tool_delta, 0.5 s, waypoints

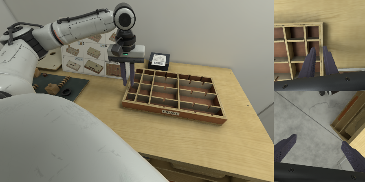R 451 297 -125, 0 100 0, -28 0 96, 128. L -37 360 400, 0 100 -1, -100 0 10, 20. Base. Head 41 46. Camera 457, 0 72 69, 100 0 0

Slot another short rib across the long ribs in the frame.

R501500500500500500500 L518706499500500441500 B500500500
